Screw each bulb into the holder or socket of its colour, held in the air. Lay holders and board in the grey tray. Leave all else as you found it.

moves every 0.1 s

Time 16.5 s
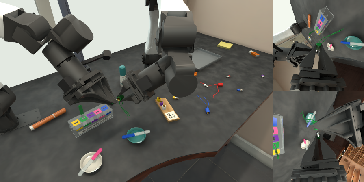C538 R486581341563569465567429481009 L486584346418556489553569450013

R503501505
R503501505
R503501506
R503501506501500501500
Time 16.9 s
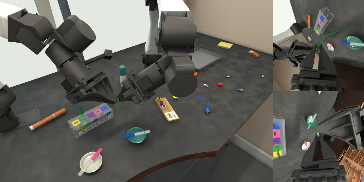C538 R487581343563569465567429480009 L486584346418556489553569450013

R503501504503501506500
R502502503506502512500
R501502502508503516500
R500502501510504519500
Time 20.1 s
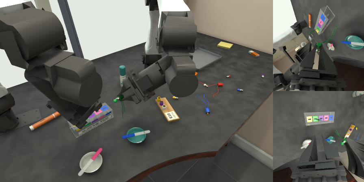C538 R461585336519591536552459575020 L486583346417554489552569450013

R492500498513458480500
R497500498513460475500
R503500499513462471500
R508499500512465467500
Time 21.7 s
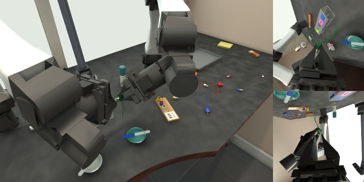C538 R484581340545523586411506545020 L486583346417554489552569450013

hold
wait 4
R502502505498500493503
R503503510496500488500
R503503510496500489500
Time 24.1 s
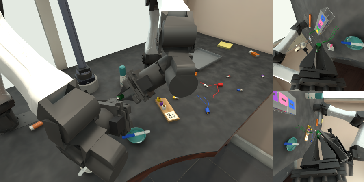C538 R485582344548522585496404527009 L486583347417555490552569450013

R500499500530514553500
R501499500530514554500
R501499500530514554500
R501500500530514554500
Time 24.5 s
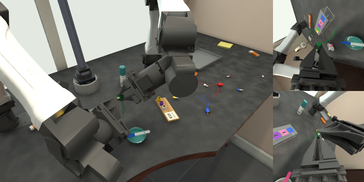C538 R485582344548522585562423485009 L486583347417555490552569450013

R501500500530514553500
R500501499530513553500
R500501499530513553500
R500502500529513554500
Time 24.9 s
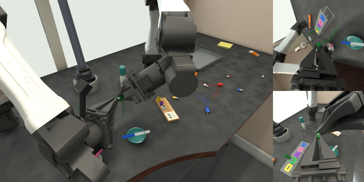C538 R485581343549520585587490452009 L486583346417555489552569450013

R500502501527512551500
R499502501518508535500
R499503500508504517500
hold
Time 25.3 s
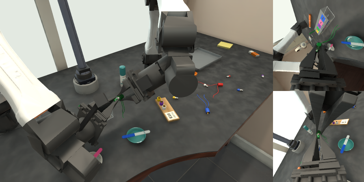C538 R486581343549520585578534447009 L486583347417555489552569450013

hold
R499503501499499501515
hold
R499502500
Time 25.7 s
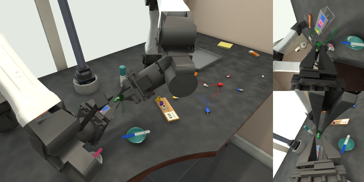C538 R485581343548520585578534448024 L486583347417555489552569450013

R499502500
R499502500497499498500
R499502500487495480500
R500501501477490460500
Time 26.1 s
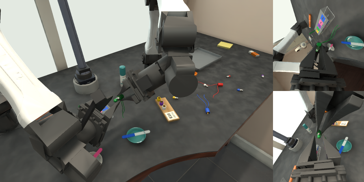C538 R485582344548521585584517448024 L486583347417555489552569450013

R500501501470487447500
R500501499468486444500
R499501500467486442500
R500501500468485442500
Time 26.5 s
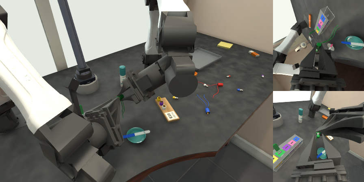C538 R485582344549521585573437474024 L486583347417555489552569450013

R500501500468485443500
R501501500468485443500
R501501500468486443500
R501500500468486442500
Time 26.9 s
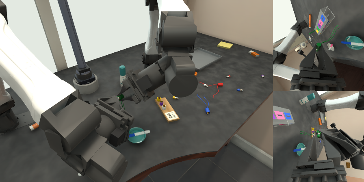C538 R485582344548522585510402519024 L486583347417555489552569450013

R501500500468486442500
R501500500468485442500
R501499500467485441500
R501499500468485442500
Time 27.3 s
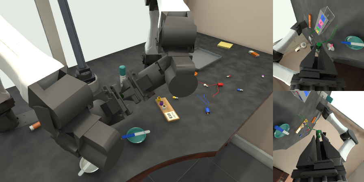C538 R486582344548521585439439550024 L486583347417555489552569450013

R501499500468486442500
R501499499469486443500
R501499499475489454500
R501499500482492468484
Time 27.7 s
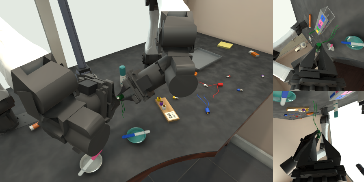C538 R486582343548521585412509547024 L486583347417555489552569450013

R500499501491496483500
R500499500496498493500
hold
R500499500502501503500
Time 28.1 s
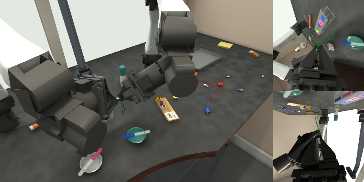C538 R486582343548522585413520544009 L486583346417555489552569450013

R500499501512505519497
R499500501522509538500
R499500501528512549500
R499499502530513553500
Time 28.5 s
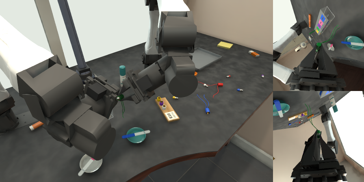C538 R486582343548521585422466553009 L486583347417555490552569450013

R499499501531514555500
R499499501531514554500
R500499501531513554500
R500499501530513553500
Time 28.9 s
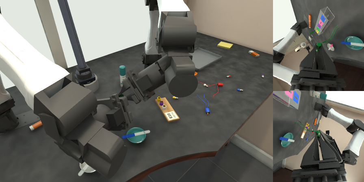C538 R485582344548521585478409535009 L486583347417555490552569450013

R500499501530513553500
R500499501530514554500
R500499500531514555500
R501499500530513554500
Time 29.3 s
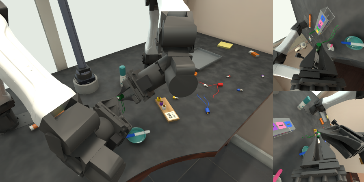C538 R485582344548521585547412496009 L486583347417555490552569450013

R501500500530513554500
R501500500530514554500
R501500500530514553500
R500501500530514554500
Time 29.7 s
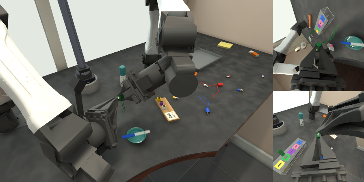C538 R485582344548521585586471458009 L486583347417555490552569450013

R500501500529513554500
R500502500528512551500
R500502500519508535500
hold
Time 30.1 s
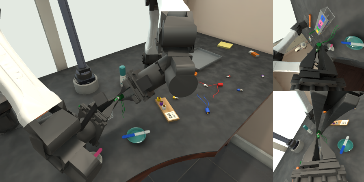C538 R486581344548520585578533448009 L486583347417555490552569450013

hold
hold
R499502501499500501515
hold
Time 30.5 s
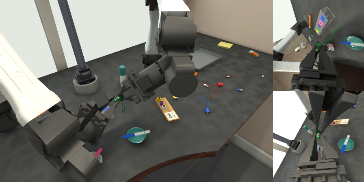C538 R486581344549520585578534447024 L486583347417555490552569450013

hold
hold
R499501500493497490500
R499501500481492470500
R500502501472488453500
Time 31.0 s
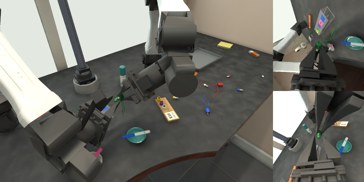C538 R485581344548521585584517448024 L486583347417555490552569450013

R500502500468486445500
R500502500468486444500
R500501500468486443500
R500501500468485443500
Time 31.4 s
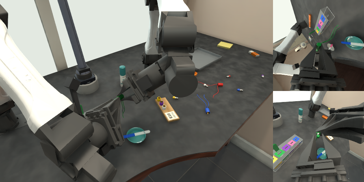C538 R485582344548521585573437474024 L486583347417555490552569450013

R500501500468485443500
R500501500468485442500
R500501500468486443500
R501500500468486442500
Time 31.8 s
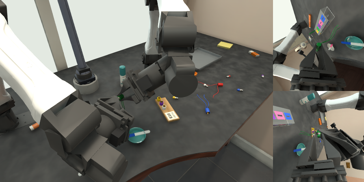C538 R485582344548522585510402519024 L486583347417555490552569450013

R501499500468486442500
R501500500468485442500
R501499500468485442500
R502499500468485442500
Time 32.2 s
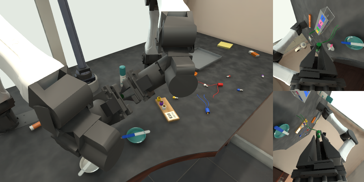C538 R486582344548521585438439550024 L486583347417555490552569450013

R502499499468486442500
R501499500472488448500
R500498500479490461500
R500498500487494476484
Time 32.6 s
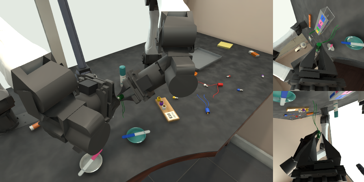C538 R486582343548521585412509547024 L486583347417555490552569450013

R500499501494497488500
R500499501498499496500
hold
R500500500506503511500
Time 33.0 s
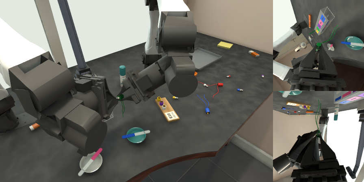C538 R486582344548521585413521544009 L486583347417555490552569450013

R500500500516507529497
R499500501525511545505
R499500501530513553500
R499499501531514554500
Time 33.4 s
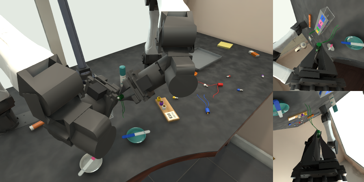C538 R486582344548521585422466553009 L486583347417555490552569450013

R499500501531514554500
R499500501531513554500
R500499501530513554500
R500499501530513555500
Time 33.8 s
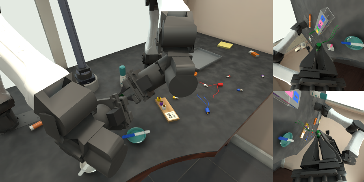C538 R486582344548521585477410536009 L486583347417555490552569450013

R500499500530514555500
R500499500530514554500
R500499501531514554500
R500499501531514554500
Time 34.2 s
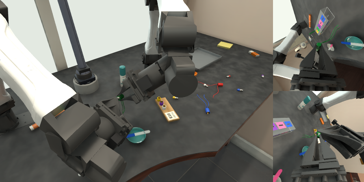C538 R485582344548522585547412496009 L486583347417555490552569450013

R500499500531514553500
R500500500530513553500
R501500500530513554500
R501500500530513553500
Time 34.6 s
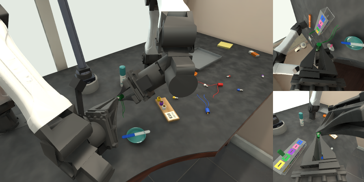C538 R485582344548521585586471458009 L486583347417555490552569450013

R500500500529513553500
R500501500524511543500
R500501500513506525500
hold
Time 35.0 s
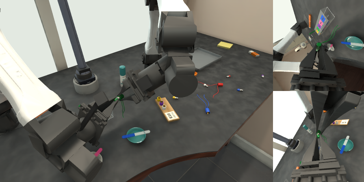C538 R486582344548521585578533447009 L486583347417555490552569450013

hold
R499501501500500500514
hold
hold
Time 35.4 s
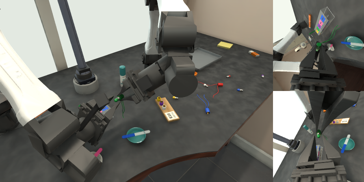C538 R485582344548521585578534447023 L486583347417555490552569450013

hold
R500499500498499497500
R500499500488495480500
R500500500477490460500
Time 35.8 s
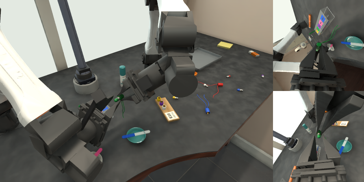C538 R485582344548521585584517448023 L486583347417555490552569450013

R500501500470487447500
R500501500468486443500
R500501500467486442500
R500501500467485442500
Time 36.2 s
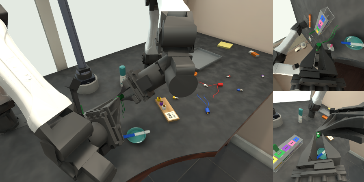C538 R485582344549521585573437474023 L486583347417555490552569450013

R500501500468485443500
R500501500468485443500
R501501500468486443500
R501500500468486442500
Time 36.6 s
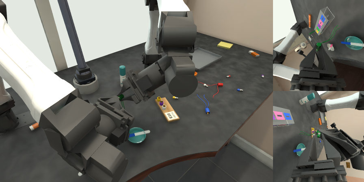C538 R486582344548522585510402519023 L486583347417555490552569450013

R501500500468485442500
R501499500467485441500
R501499499468485442500
R501499499468486442500
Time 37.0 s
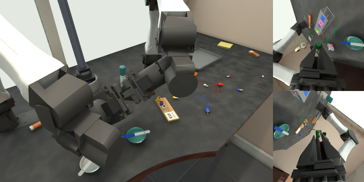C538 R486582344548521585439439550023 L486583347417555490552569450013

R501499499468485441500
R501499500469486444500
R501499500475489455500
R500498501483492468485
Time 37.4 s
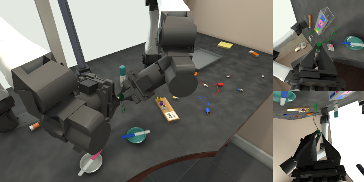C538 R486582344548521585412509547022 L486583347417555490552569450013

R500499501491496483500
R500499500496498493500
hold
R500499501502501503500
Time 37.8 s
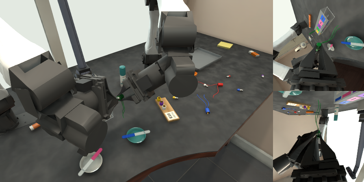C538 R486582344548521585413520544009 L486583347417555490552569450013

R500499501511505519497
R500500501522509538505
R499500501528512549500
R499500501530513553500
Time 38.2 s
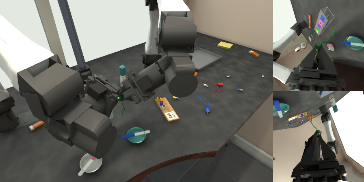C538 R486582344548521585422466553009 L486583347417555490552569450013

R500499501531514554500
R500499501531514554500
R500499501531514554500
R500499501531513554500
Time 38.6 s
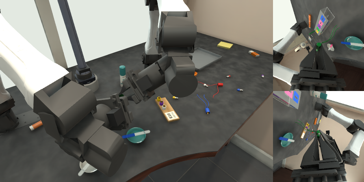C538 R486583344548521585478409536009 L486584347417555490552569450013

R500499501531513554500
R500498501530513553500
R500499500530513553500
R501499500530514553500
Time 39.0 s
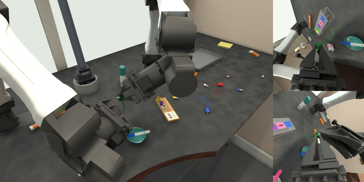C538 R485582344548522585547412496009 L486584347417555490552569450013

R501499500530514554500
R501499500530514554500
R501500500530513553500
R501500500530514554500
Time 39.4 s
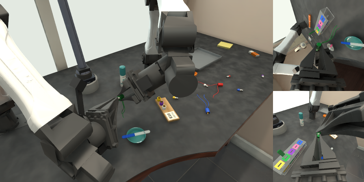C538 R486582344548521585586471458009 L486584347417555490552569450013

R500500500530513553500
R500501500528512550500
R500501501519508534500
R500501500508504516500
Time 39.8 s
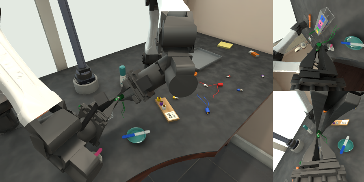C538 R486582344548521585579533448009 L486584347417555490552569450013

hold
hold
R499501501500500501514
hold
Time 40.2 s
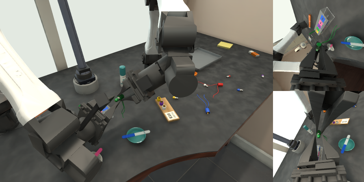C538 R486582344548521585578534448023 L486584347417555490552569450013

hold
hold
R500501500497499497500
R500501500487495480500
R500500501477490460500
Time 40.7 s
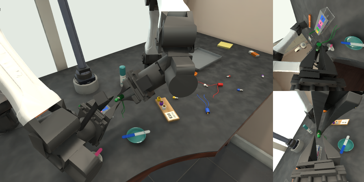C538 R486582344548522585581525447023 L486584347417555490552569450013

R500500501470487447500
R500501500468486444500
R500501500468485443500
R500501500468485443500
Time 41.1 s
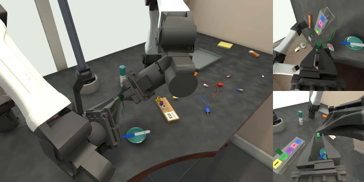C538 R486582344548522585579447469023 L486584347417555490552569450013

R500501500468485442500
R500501500468486442500
R501501500468486443500
R501500499468486442500
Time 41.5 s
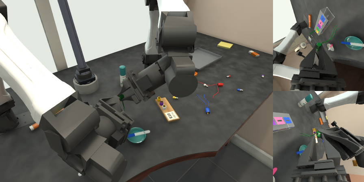C538 R486582344548521585520403513023 L486584347417555490552569450013

R501500499467485441500
R501499500467485442500
R501499500468485442500
R501499500468485442500
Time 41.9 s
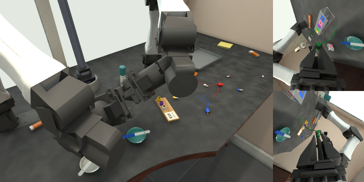C538 R486582344548521585446431548023 L486584347417555490552569450013

R501500499468486442500
R501499500469487444500
R501499500475489454500
R501498500482492468485
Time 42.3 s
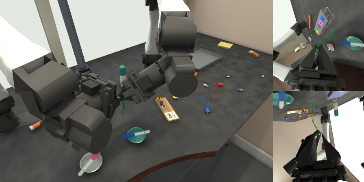C538 R486582344548521585413504549023 L486584347417555490552569450013

R500499500490495483500
R500499500496498493500
hold
R500500501502501503500
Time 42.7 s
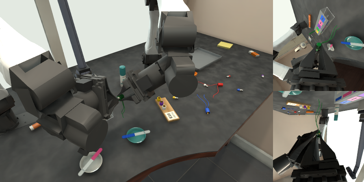C538 R486582344548521585413521544009 L486584347417555490552569450013

R500500501511505520497
R499500500521509538500
R499500501528512550500
R499500502531513554500
